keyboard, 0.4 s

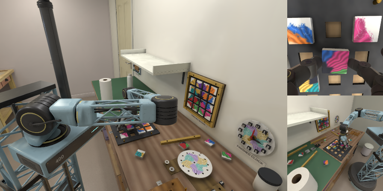R -102 708 971, -1 100 -2, -94 -2 -34, 49, tips 0 -38 176, 30 98 175, 0 35 178, -30 98 175. Base. Camera 1734, 0 42 91, 100 -1 0

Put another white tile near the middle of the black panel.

> a4 f7 w5 q3 x15
